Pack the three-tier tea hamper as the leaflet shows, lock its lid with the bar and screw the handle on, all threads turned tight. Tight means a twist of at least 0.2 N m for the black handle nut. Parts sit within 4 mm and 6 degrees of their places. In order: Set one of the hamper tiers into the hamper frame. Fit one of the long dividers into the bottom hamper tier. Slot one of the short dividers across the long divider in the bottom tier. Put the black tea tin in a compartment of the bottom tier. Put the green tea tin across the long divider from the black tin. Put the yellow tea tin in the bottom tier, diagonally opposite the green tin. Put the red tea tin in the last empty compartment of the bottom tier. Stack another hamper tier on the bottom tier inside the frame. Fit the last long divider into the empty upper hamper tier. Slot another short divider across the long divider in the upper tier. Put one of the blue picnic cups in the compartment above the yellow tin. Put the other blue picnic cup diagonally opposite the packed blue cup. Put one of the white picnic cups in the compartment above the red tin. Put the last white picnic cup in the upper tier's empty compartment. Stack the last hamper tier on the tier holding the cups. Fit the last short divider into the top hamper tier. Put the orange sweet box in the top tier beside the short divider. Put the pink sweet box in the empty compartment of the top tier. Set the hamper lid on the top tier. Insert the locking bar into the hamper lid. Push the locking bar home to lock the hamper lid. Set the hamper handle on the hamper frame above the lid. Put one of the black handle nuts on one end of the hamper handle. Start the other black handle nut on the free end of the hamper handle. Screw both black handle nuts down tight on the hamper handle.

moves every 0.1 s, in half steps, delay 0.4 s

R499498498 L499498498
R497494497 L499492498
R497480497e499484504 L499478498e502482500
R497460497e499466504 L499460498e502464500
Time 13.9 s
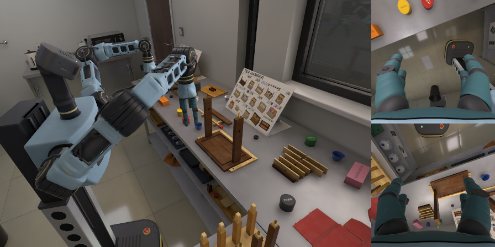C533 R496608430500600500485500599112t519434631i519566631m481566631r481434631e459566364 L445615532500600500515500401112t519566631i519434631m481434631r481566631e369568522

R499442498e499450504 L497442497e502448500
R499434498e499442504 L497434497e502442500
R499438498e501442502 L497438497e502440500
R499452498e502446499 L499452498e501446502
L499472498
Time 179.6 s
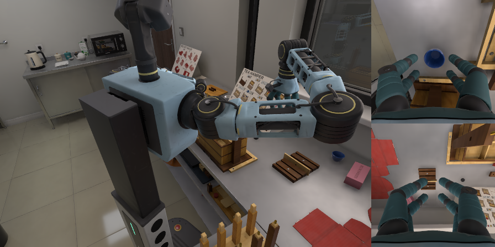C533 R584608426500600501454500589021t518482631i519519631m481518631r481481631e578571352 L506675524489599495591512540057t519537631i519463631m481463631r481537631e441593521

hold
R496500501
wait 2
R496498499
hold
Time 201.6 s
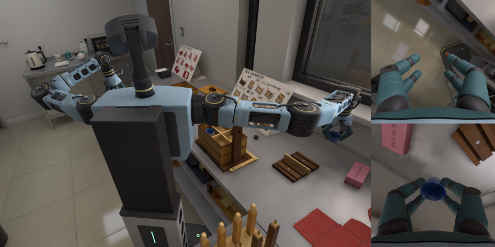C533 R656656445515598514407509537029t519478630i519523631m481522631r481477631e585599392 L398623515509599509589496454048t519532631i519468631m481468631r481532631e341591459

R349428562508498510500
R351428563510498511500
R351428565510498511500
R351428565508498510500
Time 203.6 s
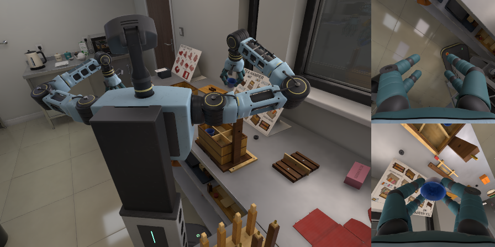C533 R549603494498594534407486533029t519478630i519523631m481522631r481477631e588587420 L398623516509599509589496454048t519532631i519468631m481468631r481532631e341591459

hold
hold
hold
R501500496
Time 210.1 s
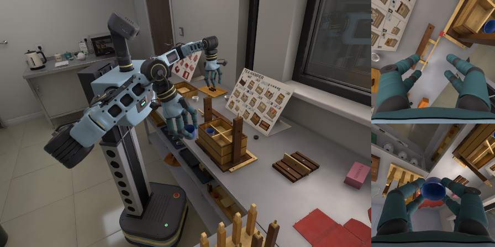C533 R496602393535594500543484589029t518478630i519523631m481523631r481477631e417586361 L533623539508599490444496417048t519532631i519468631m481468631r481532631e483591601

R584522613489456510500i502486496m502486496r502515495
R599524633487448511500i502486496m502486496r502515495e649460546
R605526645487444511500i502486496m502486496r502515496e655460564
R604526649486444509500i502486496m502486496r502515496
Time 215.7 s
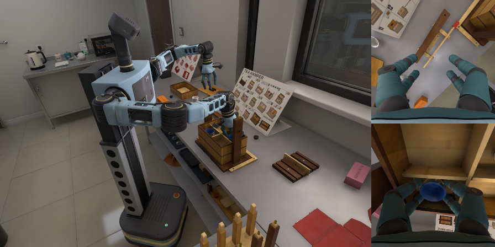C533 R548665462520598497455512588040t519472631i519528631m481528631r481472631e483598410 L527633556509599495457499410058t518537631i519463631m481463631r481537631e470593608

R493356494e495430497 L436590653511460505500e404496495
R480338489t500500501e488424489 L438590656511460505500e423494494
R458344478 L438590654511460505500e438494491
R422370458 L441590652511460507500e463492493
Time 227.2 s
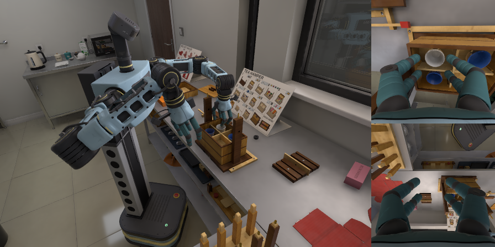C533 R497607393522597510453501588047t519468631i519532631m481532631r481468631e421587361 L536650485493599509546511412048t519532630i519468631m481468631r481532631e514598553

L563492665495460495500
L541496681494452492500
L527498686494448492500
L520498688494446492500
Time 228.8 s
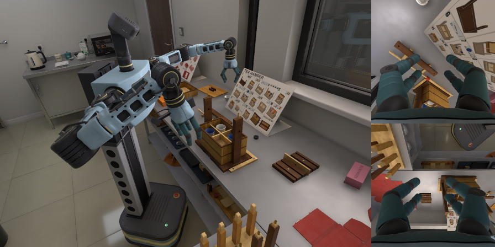C533 R497607393522597510453501588047t519468631i519532631m481532631r481468631e421587361 L563633580505600497598495479048t519532630i519468631m481468631r481532631e487592599

L507632588504474493500
L503662548
L501672521
L499658506
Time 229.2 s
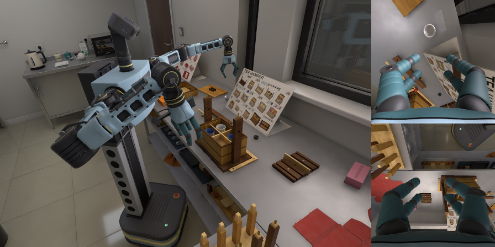C533 R497607393522597510453501588047t519468631i519532631m481532631r481468631e421587361 L566636604509600499600491503048t519532630i519468631m481468631r481532631e485593600

L498630500
L499586498
hold
hold
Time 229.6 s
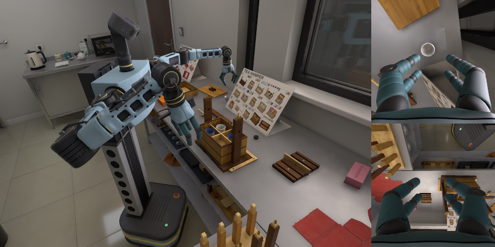C533 R497607394522597510453501588047t519468631i519532631m481532631r481468631e421587361 L568658615511599501598489515048t519532630i519468631m481468631r481532631e486598600

hold
hold
hold
hold
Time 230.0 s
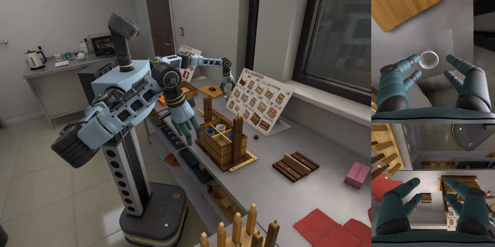C533 R497607394521597510453501588047t519468631i519532631m481532631r481468631e421587361 L568674616512599502598488515048t519532630i519468631m481468631r481532631e488603598

hold
L497498497
L497498495
L497498495
L497498497500498500500
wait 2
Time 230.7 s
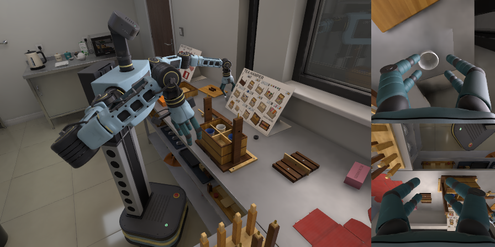C533 R497607394521597510453501588047t519468631i519532631m481532631r481468631e421587361 L568675615512599502598488514048t519532630i519468631m481468631r481532631e488603598

hold
Lt500505500i500495500m500495500r500505500
L497502497t500505500
L493518496t500504500
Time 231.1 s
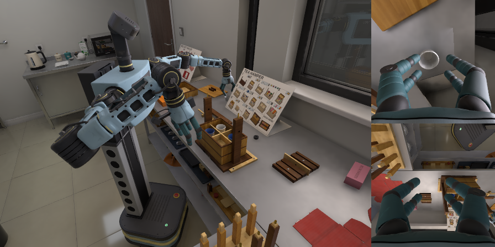C533 R497607394521597510453501588047t519468631i519532631m481532631r481468631e421587361 L568675615512599502598488515048t519532630i519468631m481468631r481532631e488603598

L489536495
L489546495e505508495
L491546496
L495534497
hold
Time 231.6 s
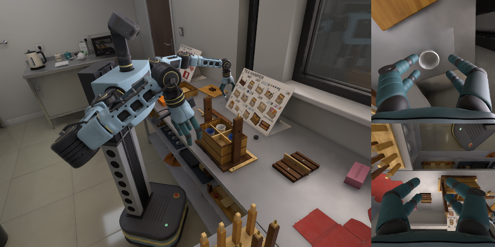C533 R497607393521597510453501588047t519468631i519532631m481532631r481468631e421587361 L567676615512599502598488515056t519536630i519464631m481464631r481536631e488604598

hold
hold
hold
Lt500495500i500505500m500505500r500495500
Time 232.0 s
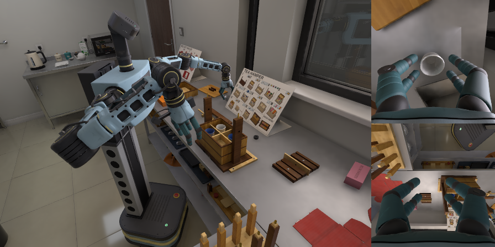C533 R497607394522597510453501588047t519468631i519532631m481532631r481468631e421587361 L566683614512599502598488515057t519536630i519463631m481463631r481537631e488605597

L498500500t500495500
Lt500495500i500505500m500505500
Lt500496500i500505500m500505500r500495500
Lt500496500i500505500m500505500r500495500
Lt500496500i500505500m500505500
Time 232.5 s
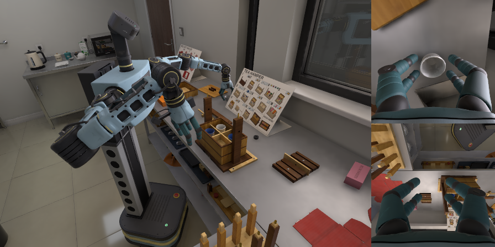C533 R497607394521597510453501588047t519468631i519532631m481532631r481468631e421587361 L566684614512599502598488515053t519535630i519465631m481465631r481535631e488605597

Lt500496500i500505500m500505500r500496500
Lt500496500i500505500m500505500r500496500
Lt500496500i500505500m500505500r500496500
Lt500496500i500505500m500505500r500496500
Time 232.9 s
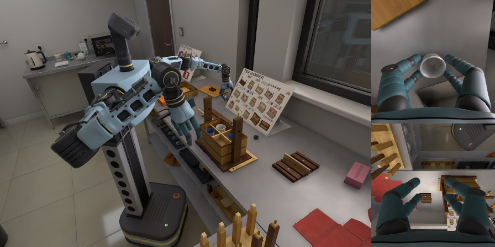C533 R497607394521597510453501588047t519468631i519532631m481532631r481468631e421587361 L566684614512599502598488515043t519529630i519470631m481470631r481530631e488605597

Li500504500m500505500r500496500
L498494500t500500501i500501500m500501500r500499500
L498470500t500497499i500507498m500507498r500494498
L498436500t500493498i500512496m500512496r500488497
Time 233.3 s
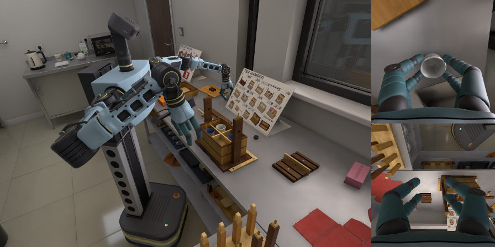C533 R497607394521597510453501588047t519468631i519532631m481532631r481468631e421587361 L566684614512599502598488515033t519525630i519475631m481475631r481526631e488605597

L496390499t500492497i500512496m500513496
L497352497t500494498i500510497m500510497r500490497
L497326497t500494499i500511497m500511497r500489497
L496316493500502500500t500493498i500512496m500513496r500487496
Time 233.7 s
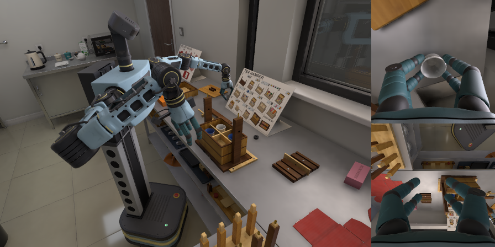C533 R497607394521597510453501588047t519468631i519532631m481532631r481468631e421587361 L566682614512599502598488515031t519524631i519477631m481477631r481524631e488605597

L493320471500506502500i500513496
L489336444500512502500
L483374399500522502500r500487496
L480414359501530502500
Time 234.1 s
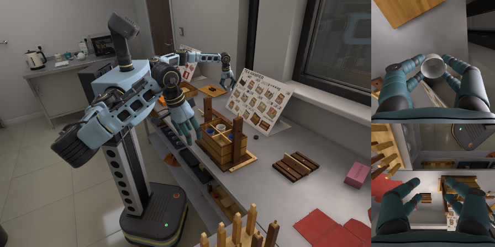C533 R497607394521597510453501588047t519468631i519532631m481532631r481468631e421587361 L566661614513599502598487515029t519523630i519478630m481478631r481523630e484599601

L477454332501538502500
L476478317500540502500
L474492311498542501500e520494484
L474498309498542501500
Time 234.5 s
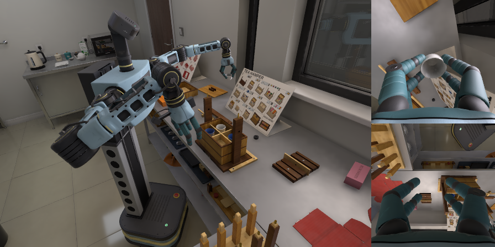C533 R497607394521597510453501588047t519468631i519532631m481532631r481468631e421587361 L565637605513599501599487508028t519523630i519478630m481478631r481523630e482594602

L472500308498542501500
L472500308498542501500
L472500308498542501500
L472500308498544501500
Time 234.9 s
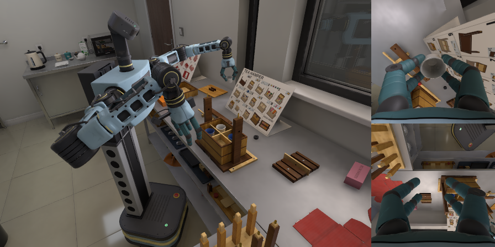C533 R497607393521597510453501588047t519468631i519532631m481532631r481468631e421587361 L562633577513599500598487488028t519522630i519478630m481478631r481523630e483593602

L472500308498544501500e574492425
L470500310498542501500
L464500310498542500500
L457500313498542500500
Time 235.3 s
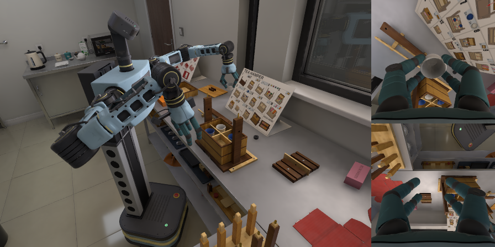C533 R497607393521597510453501588047t519468631i519532631m481532631r481468631e421587361 L558633548512599497594488467028t519522630i519478630m481478631r481523630e490593597

L448500315498542500500
L441500317498542501500
L437500318498542501500
L435502320498542501500e543492366
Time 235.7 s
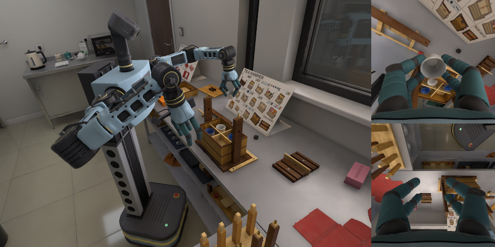C533 R497607393521597510453501588047t519468631i519532631m481532631r481468631e421587361 L554633519510599494584488447028t519522630i519478630m481478631r481523630e501591585

L433504319498542500500e531488362
L432508321498542500500e522490351
L438534333498540500500e511510361
L445560353498536500500
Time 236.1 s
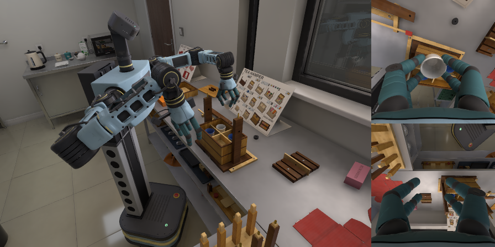C533 R497607393521597510453501588047t519468631i519532631m481532631r481468631e421587361 L545633491509599492570488430028t519522630i519478630m481478631r481523630e510591568

L459586396498526500500
L472594436
L484572472
hold
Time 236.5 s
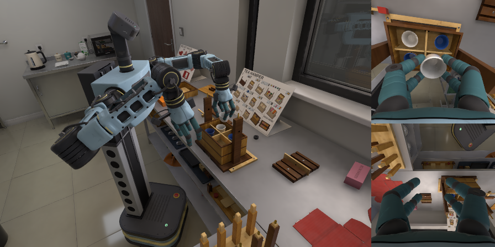C533 R497607393522597510453501588047t519468631i519532631m481532631r481468631e421587361 L536636464506599491553489416028t519522630i519478630m481478631r481523630e514590546

hold
hold
L498502501
hold
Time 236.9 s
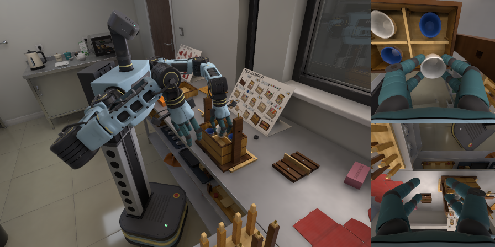C533 R497607393521597510453501588047t519468631i519532631m481532631r481468631e421586361 L532649453505599490546489412028t519522630i519478630m481478631r481523630e514595534

hold
hold
L499500504
L499500506
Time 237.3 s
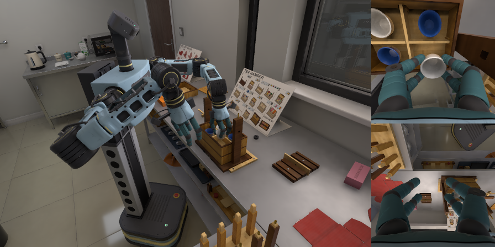C533 R497607393522597510453501588047t519468631i519532631m481532631r481468631e421586361 L531650453506599490546488412028t519522630i519478630m481478631r481523630e514596534

hold
L499498506
hold
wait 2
L499502504500500502500
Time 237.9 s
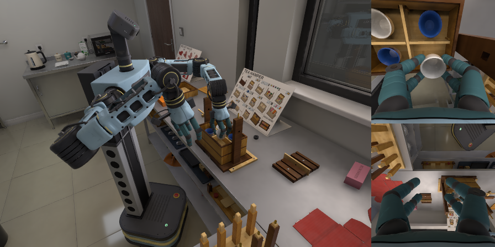C533 R497607393522597510453501588047t519468631i519532631m481532631r481468631e421586361 L532650454506599490546488412028t519522630i519478630m481478631r481523630e514596535

L501508504499500506500
L501524504
L501540504
L500558502
L498566501
L498562501
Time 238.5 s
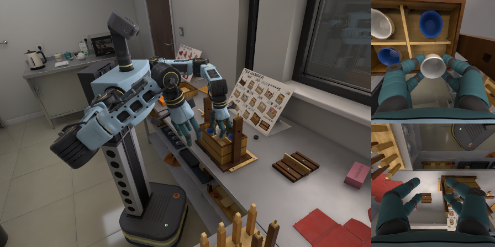C533 R497607393522597510453501588047t519468631i519532631m481532631r481468631e421586361 L532651454504599489546489412028t519522630i519478630m481478631r481523630e514597535

L497550503i501513496m501514495r501487496
L499532504
hold
Li501513496m501513496r501487496
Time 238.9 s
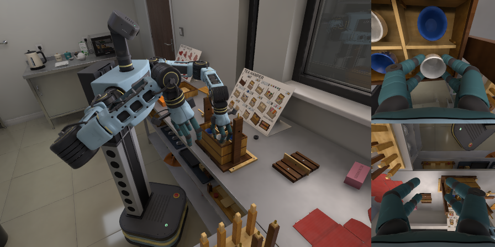C533 R497607393522597510453501588047t519468631i519532631m481532631r481468631e421586361 L532659454503599489546489412028t519522630i519478630m481478631r481523630e514600535

hold
Li501512497m501513496r501486496
hold
Lt499495499i501509498m501510497r501490497
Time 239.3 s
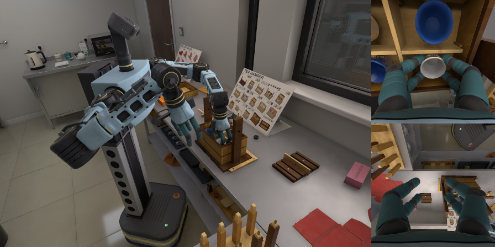C533 R497607393522597510453501588047t519468631i519532631m481532631r481468631e421586361 L532665454503599489546489412028t519523630i519478630m481478630r481523630e513603535

Lt500498499i500503499m500503499r500497499
L498502501t500501500i500499500m500499500r500501500
Lt500503500i500497500m500497500r500503500
Lt500505500i500495500m500495500r500505500
L499492504t500509500i500490500m500490500r500508500
L499478504t500507501
L499462504i500494501r500504501
L502450511m500498501
L511436540500500498500
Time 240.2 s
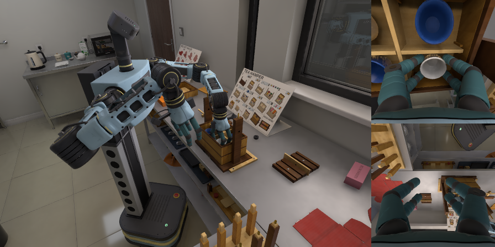C533 R497607393522597510453501588047t519468631i519532631m481532631r481468631e421586361 L532665454503599489546489412034t519526630i519475630m481475631r481526630e513604534

L524424578499500498500
L538420616497500495500
L546418643495500495500
L550420658495500495500
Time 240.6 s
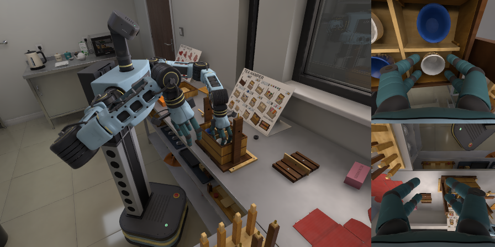C533 R497607393522597510453501588047t519468631i519532631m481532631r481468631e421586361 L532661454503599489546489412049t519533631i519467631m481467631r481532631e513602535

L553420663497500495500
L553422665497500495500
L553420665497500495500
L542418667497500495500
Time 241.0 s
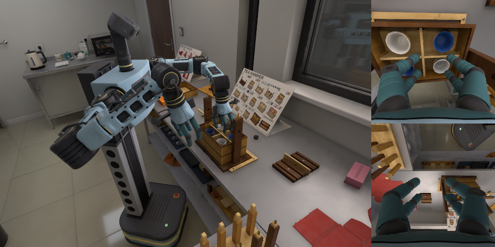C533 R497607393522597510453501588047t519468631i519532631m481532631r481468631e421586361 L537649468505599487546486412050t519533631i519467631m481468632r481532631e514597549

L527414667497500495500
L498406662496500493500
L467402655496500493500
L435398643496500493500
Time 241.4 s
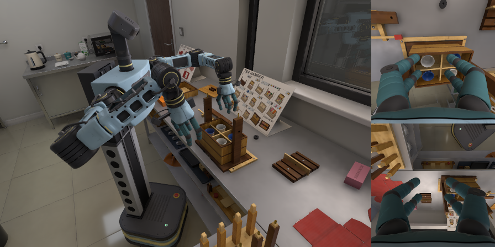C533 R497607393522597510453501588047t519468631i519532631m481532631r481468631e421586361 L546637492509598485545482413050t519533631i519467631m481468632r481532631e509593570

L413400629497500495500
L412412608499500496500
L422428586499500498500
L448454555
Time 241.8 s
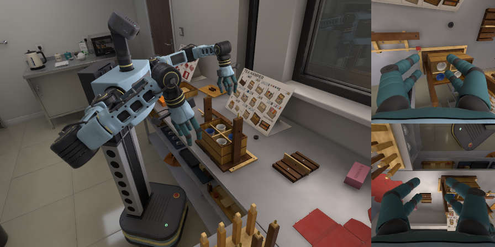C533 R497607393521597510453501588047t519468631i519532631m481532631r481468631e421586361 L548623517512598482545478413050t519533631i519467631m481468632r481532631e499590588

hold
hold
hold
hold
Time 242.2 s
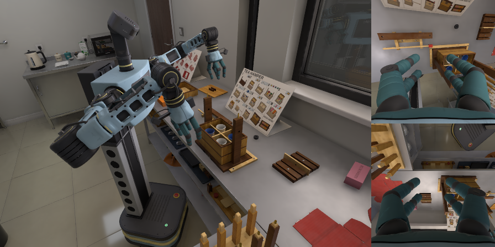C533 R496606393522597510453501588047t519468631i519532631m481532631r481468631e421586361 L536609535516597480544474414049t519533631i519467631m481468632r481532631e484589601

hold
hold
hold
L498498500
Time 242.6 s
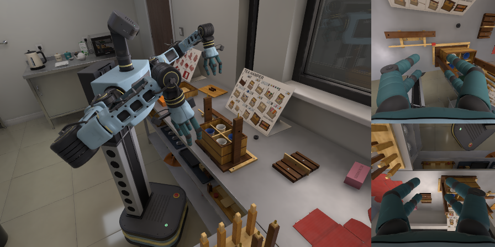C533 R497607393521597510453501588047t519468631i519532631m481532631r481468631e421586361 L533606539516597479544474414050t519533631i519467631m481468632r481532631e481589603

L496498499
hold
L496498499
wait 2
B501498504
B505491516
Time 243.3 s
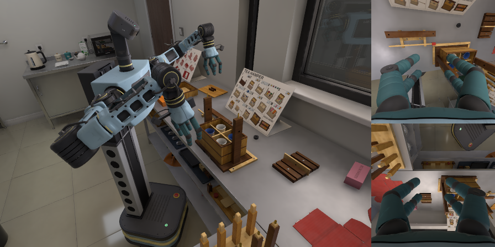C533 R497607393521597510453501588047t519468631i519532631m481532631r481468631e421586361 L533606539516597480544475414050t519533631i519467631m481468632r481532631e481588602

B511480533
B518470550
B523464562
B525460570
B526459572
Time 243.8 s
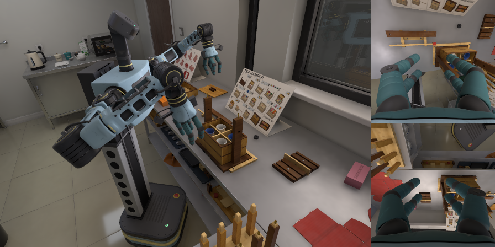C533 R500606394521597510451502587047t519468631i519532631m481532631r481468631e424586360 L531606540516597480546474415050t519533631i519467631m481468632r481532631e480588602

B525461569
B521466560
B516473547
B510482531
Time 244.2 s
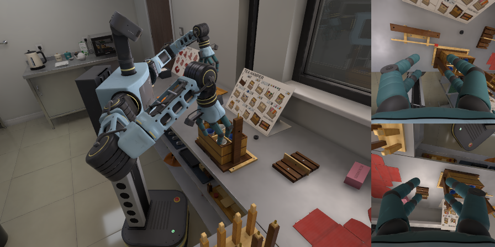C533 R522607393519597514436501577047t519468631i519532631m481532631r481468631e450586348 L527606542519597483561475425050t519533631i519467631m481468632r481532631e467588596

hold
hold
hold
hold
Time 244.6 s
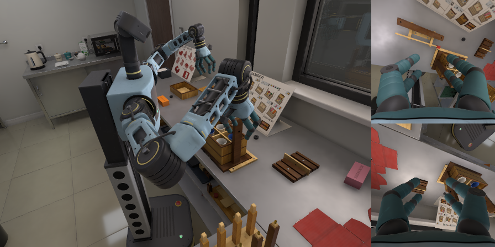C533 R541607397516597517425501566047t519468631i519532631m481532631r481468631e480586341 L523606545522597487572475435050t519533631i519467631m481468632r481532631e453588588

hold
hold
hold
hold
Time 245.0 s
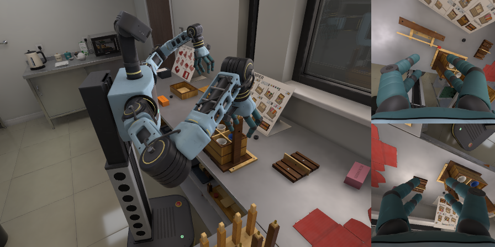C533 R542606398517597517424502565047t519468631i519532631m481532631r481468631e484586340 L522606546522597487573474436050t519533631i519467631m481468632r481532631e451589587

hold
hold
hold
hold
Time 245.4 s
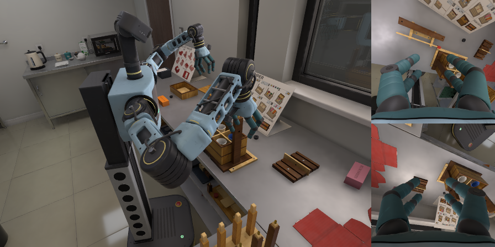C533 R542607398516597517424501565047t519468631i519532631m481532631r481468631e484586340 L522606546522597487573475436050t519533631i519467631m481468632r481532631e451588586

L484512525500492500500t500495500i500505500m500506500r500495500
L466528554499482498500
L447548590497470497500t500495500i500506500r500495500
L431562615497462497500t500495500i500506499m500506499r500494499
L423572632497456497500t500495500i500506499
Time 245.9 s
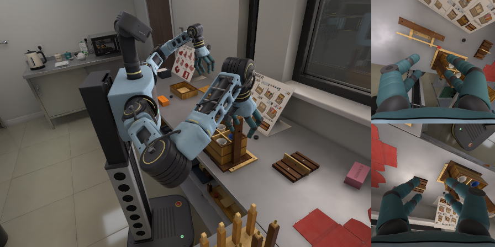C533 R542607398516597517424501565047t519468631i519532631m481532631r481468631e484586340 L522606546522597487573475436050t519533631i519467631m481468632r481532631e451588586

L420576637497454497500t500498500m500505499r500496499
L419576639497454497500t500495499i500509498m500510498r500491498e366516468
L419576639499452496500t500498500i500502500m500502500r500498500e380514461
L419576639499452496500t500494499i500507499m500507499r500493499e395512458
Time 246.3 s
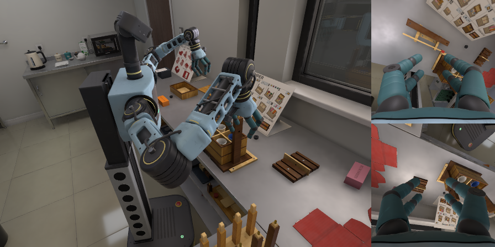C533 R542607398516597517424501565047t519468631i519532631m481532631r481468631e484586340 L517612557525596488580473446038t519527631i519473631m481473632r481527631e438591588

L419576641499452496500t500501500i500497501m500496501r500503501e409508458
L417578640499452496500e425506461
L417578640499452496500t500503501i500496501e442506466
Re502500500 L419578639501452496500e458506471
